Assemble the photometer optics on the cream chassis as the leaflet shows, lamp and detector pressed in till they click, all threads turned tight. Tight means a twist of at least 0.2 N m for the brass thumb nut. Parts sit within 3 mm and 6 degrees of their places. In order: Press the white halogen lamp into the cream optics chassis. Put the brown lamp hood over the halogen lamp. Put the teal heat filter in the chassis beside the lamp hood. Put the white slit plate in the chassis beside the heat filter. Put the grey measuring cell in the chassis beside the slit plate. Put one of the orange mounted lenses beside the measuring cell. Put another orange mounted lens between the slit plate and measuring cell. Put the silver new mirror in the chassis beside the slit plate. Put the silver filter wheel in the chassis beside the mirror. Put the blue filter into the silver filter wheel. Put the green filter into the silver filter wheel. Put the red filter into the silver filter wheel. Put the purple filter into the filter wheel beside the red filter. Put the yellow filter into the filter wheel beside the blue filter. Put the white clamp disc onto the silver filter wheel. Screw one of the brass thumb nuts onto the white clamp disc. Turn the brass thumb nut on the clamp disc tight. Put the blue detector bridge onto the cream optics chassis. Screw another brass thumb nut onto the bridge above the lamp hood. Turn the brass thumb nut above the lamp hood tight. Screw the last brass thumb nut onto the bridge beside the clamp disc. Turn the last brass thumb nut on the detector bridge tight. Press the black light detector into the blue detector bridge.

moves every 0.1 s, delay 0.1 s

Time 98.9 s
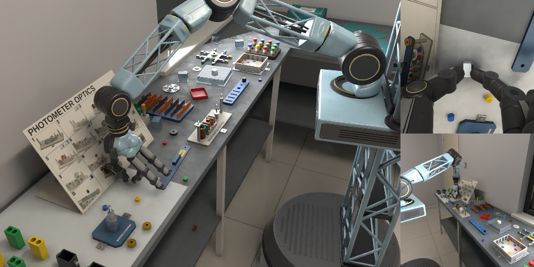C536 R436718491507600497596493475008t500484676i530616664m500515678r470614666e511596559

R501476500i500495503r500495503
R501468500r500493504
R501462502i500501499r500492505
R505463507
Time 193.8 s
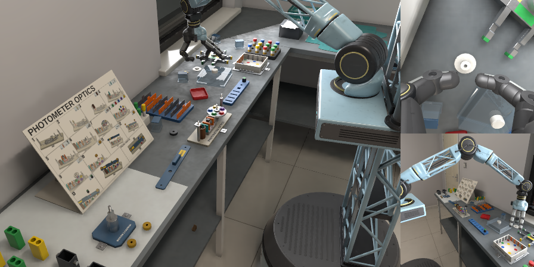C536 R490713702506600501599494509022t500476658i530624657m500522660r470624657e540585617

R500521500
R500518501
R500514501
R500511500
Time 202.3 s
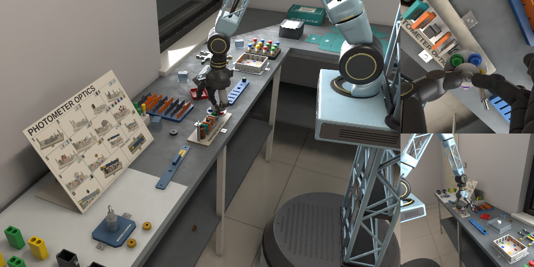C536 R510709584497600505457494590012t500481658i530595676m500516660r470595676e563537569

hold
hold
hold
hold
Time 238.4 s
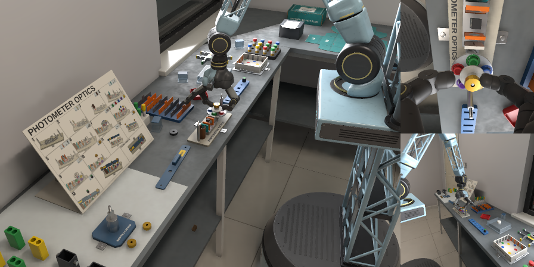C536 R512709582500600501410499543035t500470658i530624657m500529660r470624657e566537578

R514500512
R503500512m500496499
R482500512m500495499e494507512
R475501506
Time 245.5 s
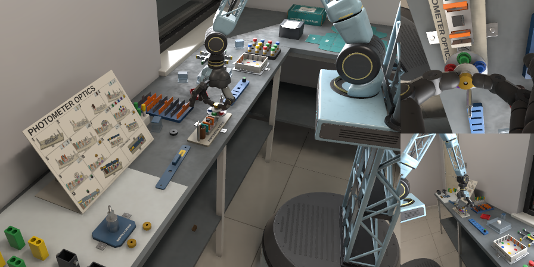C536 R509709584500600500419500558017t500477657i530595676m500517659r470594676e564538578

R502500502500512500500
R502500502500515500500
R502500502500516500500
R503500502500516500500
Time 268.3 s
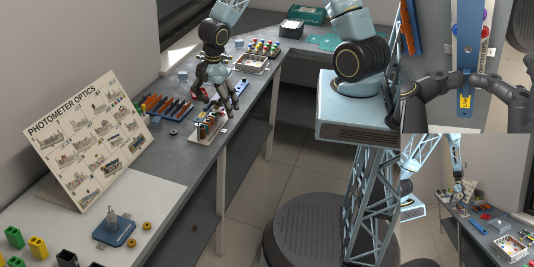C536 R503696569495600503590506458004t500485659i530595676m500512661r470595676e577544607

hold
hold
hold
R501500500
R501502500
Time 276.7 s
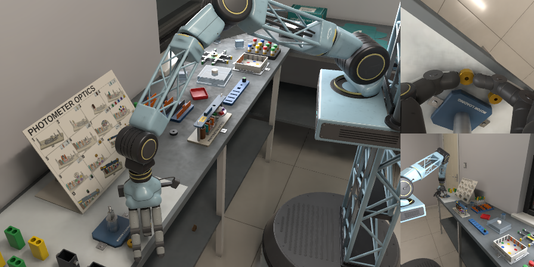C536 R456723443502600493516493402018t500477657i530619662m500518659r470619662e514592526

R500480501m500493497r500495504e503492506
R500474501t500504498m500492496r500495504
R500468501t500505498i500498501m500491496r500496503
R502465503t500506498i500498502r500498501
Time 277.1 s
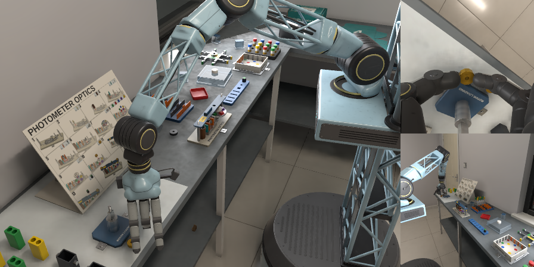C536 R456714443501600493516493402017t500478658i530614666m500519660r470613667e515588528

R504467510i500497502m500490495r500498501
R506472518500503500500t500506497i500494504r500497502
R509476526500508500500i500494504m500489494r500494504
R512481532500514499500
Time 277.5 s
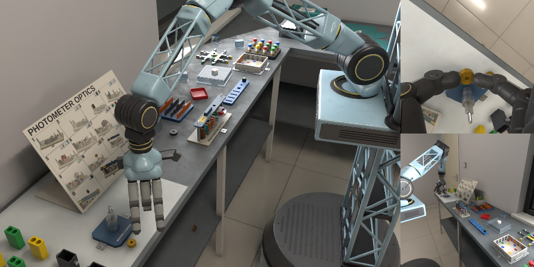C536 R458701448501600493513493401017t500478658i530609670m500519661r470609669e520579533

R512486535501519499500i500496502
R512492535501522499500
R512495534501523500500e517476514
R512497535501523500500i500496502r500499500
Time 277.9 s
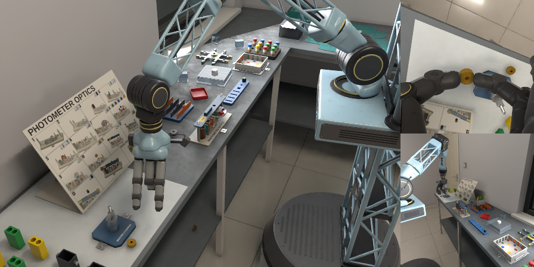C536 R463696462499600493485493401017t500478658i530603672m500519660r470605672e528566540

R512498535501523499500
R513499534501523499500i500496502r500498501
R512500535501523500500i500496502r500496502
R512499535500523500500
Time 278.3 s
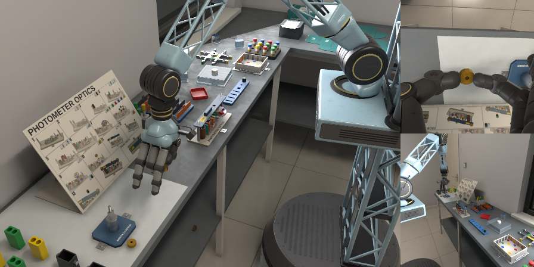C536 R468695477497600495452494412017t500478658i530600674m500519660r470603673e535557544

R512499534500523499500
R513500534501523499500i500498501r500497501
R512500534501523499500
R512499534501523500500r500497501
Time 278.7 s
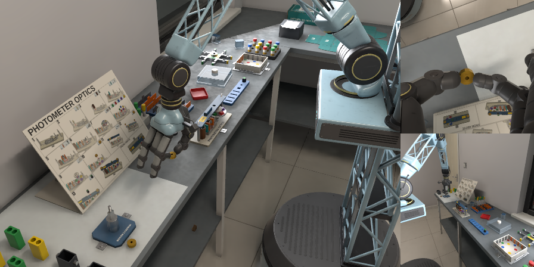C536 R473695492496600496425495434017t500478658i530597676m500519660r470598675e543549547

R512499535501523499500t500506497r500497501
R513499534501523499500
R513500534501523499500
R512500534500523499500
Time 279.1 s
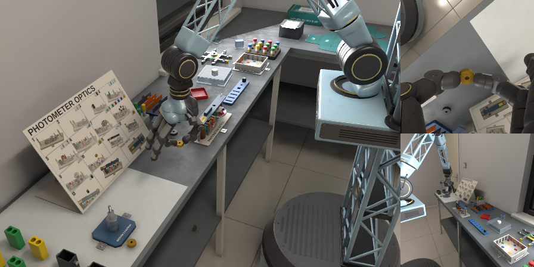C536 R478695506496600498407496463017t500478658i530597676m500519660r470595676e550544548

R512499534500523500500
R512500535501523499500
R512499534501522499500
R512500534500523499500
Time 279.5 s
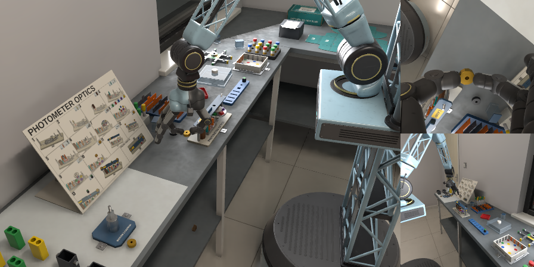C536 R483695521496600500400496496017t500478658i530596676m500519660r470595676e556539550

R513500535500523499500
R512500534501522499500e510494508
R512500533501520499500e509495508
R510500531500516500500
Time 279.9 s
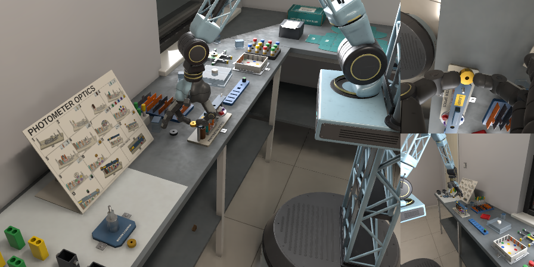C536 R489695535498600501404497529017t500478658i530596676m500519660r470595676e560536552

R509501526500510500500
R507503520501505499500
R505505514501503499500
R504504509
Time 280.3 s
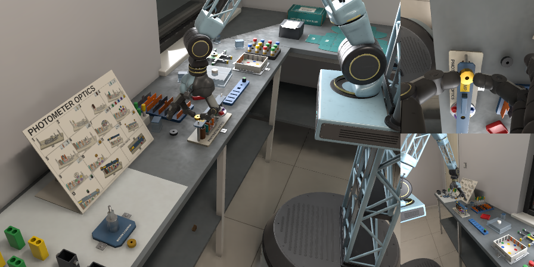C536 R492696545498600502409498541017t500478658i530596676m500519660r470595676e563535555

R502502505
hold
hold
R500500499500500503500
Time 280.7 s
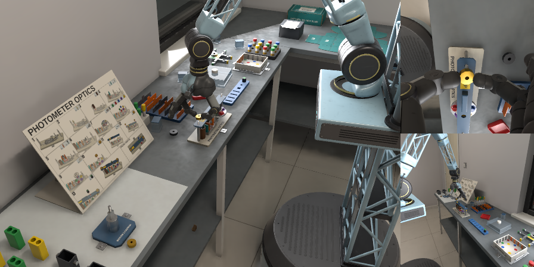C536 R493697547498600502409498542017t500478658i530596676m500519660r470595676e563535556

R500500498501500505500
R500500497501500506500
R500501497502500506500
R499501499502500506500
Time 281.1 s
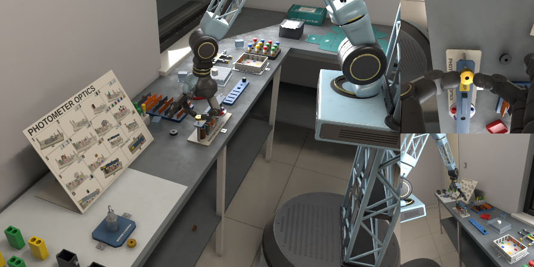C536 R492697546492600503410491542017t500478658i530596676m500519660r470595676e564534554

R500500498501500505500
R500500498501500503500
hold
R500500500
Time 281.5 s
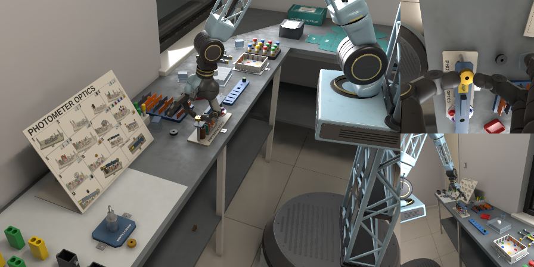C536 R492697546486599505411485542017t500478658i530596676m500519660r470595676e566533551

hold
hold
hold
hold
R501500500499500500500
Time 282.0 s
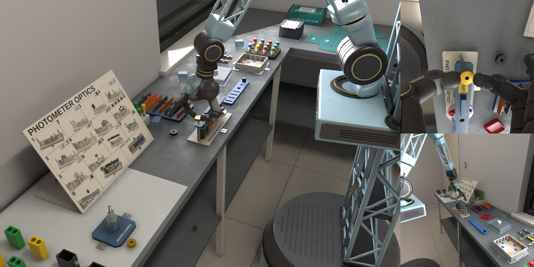C536 R492697546486599505410485542017t500478658i530596676m500519660r470595676e566533550

R501502500
R500504500
R500505500
R500505500
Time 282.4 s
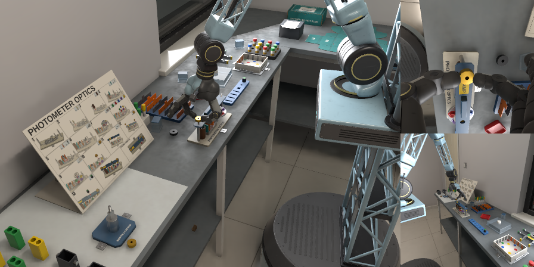C536 R492699546486599504410485542017t500478658i530596676m500519660r470595676e565533551

R500505500
R500505500
R500504500
R500499500
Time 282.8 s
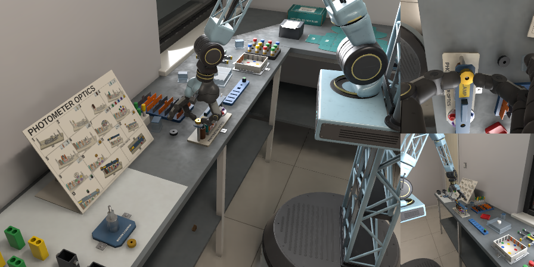C536 R492701546486599504411485542017t500478658i530596676m500519660r470595676e564534551

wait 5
R500500500t500505498m500490494
Rt500502499m500496498
Rt500499500m500501500
hold
Rt500499500
Rt500498500m500502500
Rt500497500m500503500
Rt500494500i500507497m500507500r500507497
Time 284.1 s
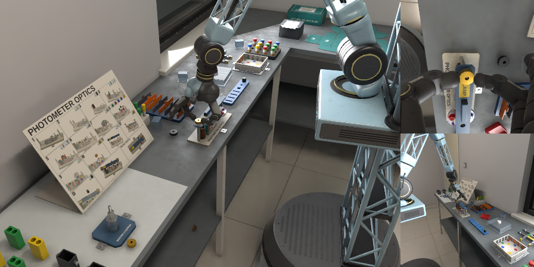C536 R492701546486599504410485542020t500477658i530596676m500520660r470595676e564534551

Rt500494500i500516491m500507500r500518490
Rt500496500i500516490m500505500r500520488
Ri500512492r500518488
Ri500511492r500513490
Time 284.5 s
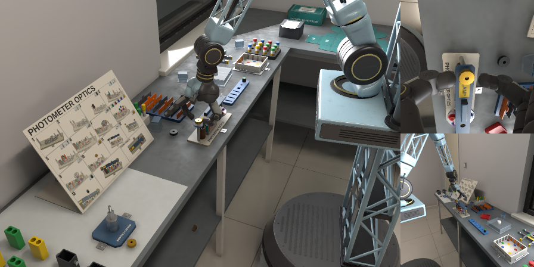C536 R492701546486599504410485542032t500471658i530611668m500527660r470612666e564534551

Ri500511491r500509493
R500502500499500497500i500508493
R499504500498500493500r500503498
R498506500497500491500i500505496r500501499
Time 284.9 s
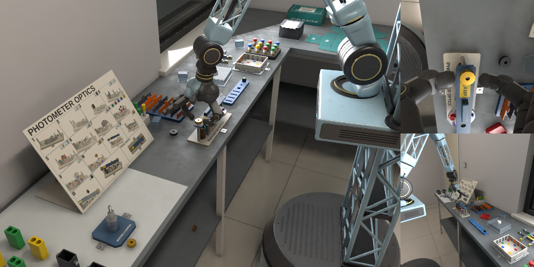C536 R492701546489599503410488542033t500471658i530621661m500527660r470624658e563535551

R498506499496500491500
R496504493497500494500
R494502486i500501499
R499500485
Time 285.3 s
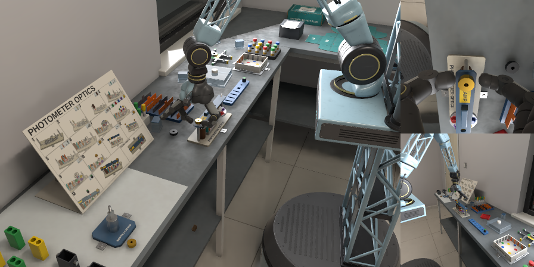C536 R491703544499600499409500542033t500471658i530625657m500527660r470624657e557539557

R507500490
R510500503
R509500514
R512499520
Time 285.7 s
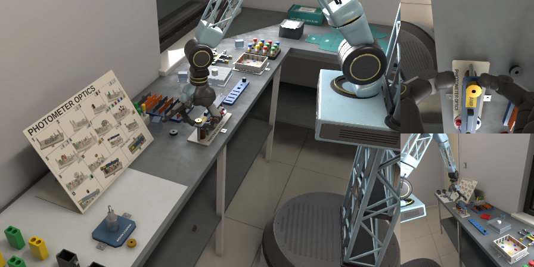C536 R493703542499600499409499542033t500471658i530625657m500527661r470624657e557538555

R517500521
R502500519m500496498
R477500516m500494498
R472501503
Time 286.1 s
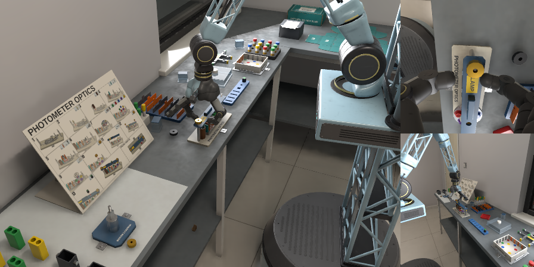C536 R495703550499600499409499542034t500471658i530625657m500528660r470624657e560537559

R487501487m500499500
R489499478
R482500477t500505499m500501500
R498500481t500506498
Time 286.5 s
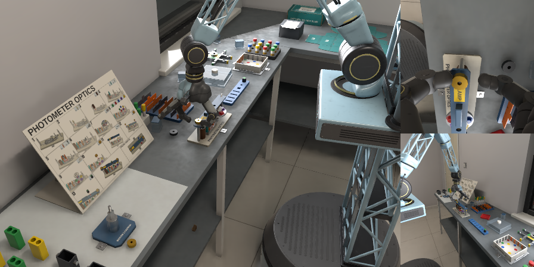C536 R488703545499600499409500542036t500467659i530625657m500526660r470624657e556540558

R524499484t500506498
R528499497t500502499
R513500513t500499500
R508501522
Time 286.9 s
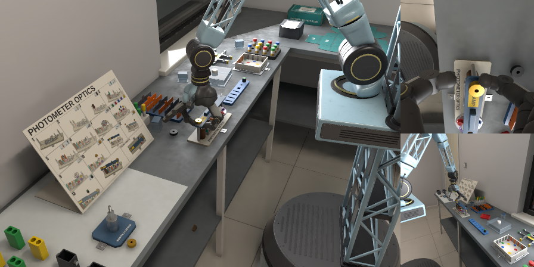C536 R494703541498600499409499542032t500472657i530625657m500528660r470624657e558538554

R516500522500500499500m500498500
R502500519
R476501516m500494498
R472501504
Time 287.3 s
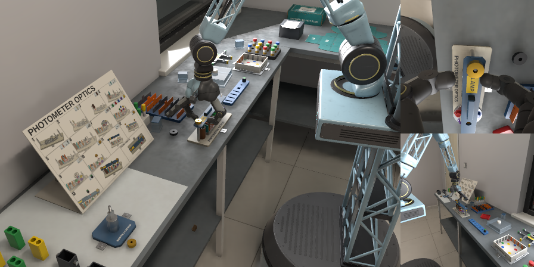C536 R497703549499600499409499542035t500471658i530625657m500529661r470624657e560537558

R488500487m500499500e493504497
R489498477t500503500
R482501477t500505499
R498500481t500506499
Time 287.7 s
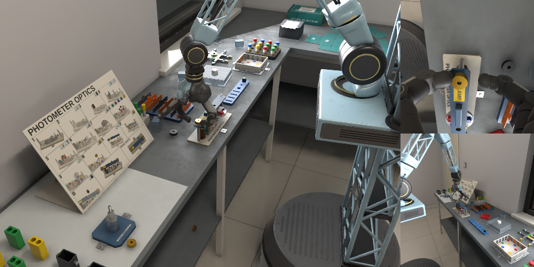C536 R488703545499600499409500542037t500467659i530625657m500527660r470624657e556540558

R525499484t500506499
R529498497t500502499
R513500513
R507501522t500499500
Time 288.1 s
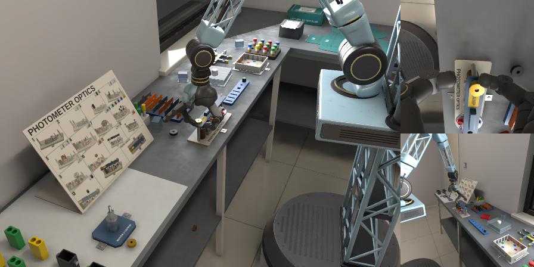C536 R494703541499600500409499542032t500472658i530625657m500528661r470624657e558538554

R516501523
R503500519
R477501516m500494498
R472501504m500497499
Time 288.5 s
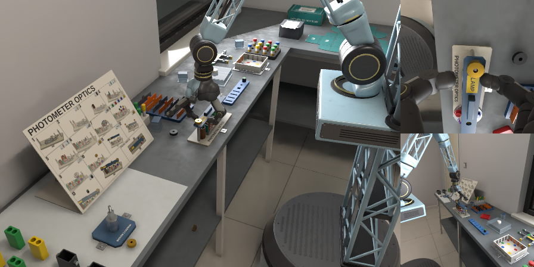C536 R495703550499600499409499542033t500471658i530625657m500528661r470624657e560537559

R487500488m500499500
R489498478m500501500
R482501477t500505499m500501500
R498501481t500506498
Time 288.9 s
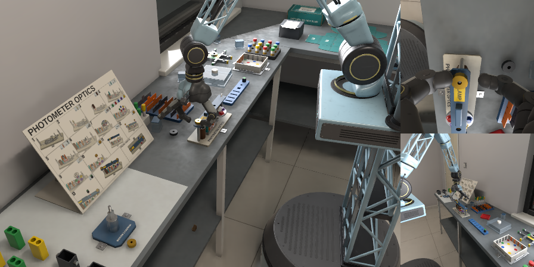C536 R488703545499600499409500542036t500467659i530625657m500527660r470624657e556540558

R524499484t500506498
R529498497t500502499
R514500513t500499500
R508501522
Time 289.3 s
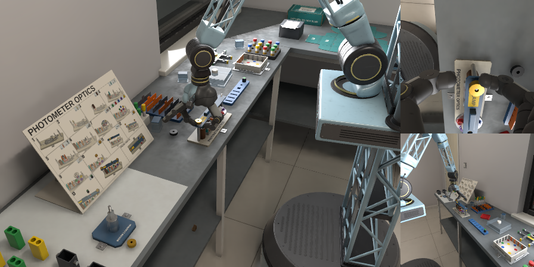C536 R494703541499600500409499542033t500472657i530625657m500528660r470624657e558538554

R516501522
R502500519m500496499
R476501517m500493498
R472501504m500496499e487510507
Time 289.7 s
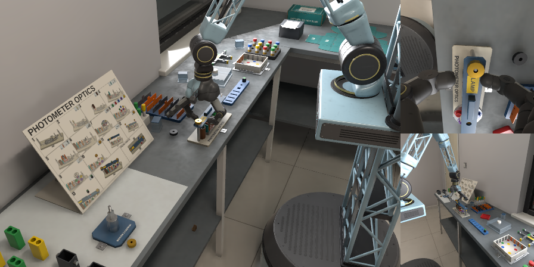C536 R495703550499600499409499542034t500471658i530625657m500528660r470624657e560537558

R487500487m500499500
R489498478t500503500
R482500477t500505499m500501500
R498501481t500506498
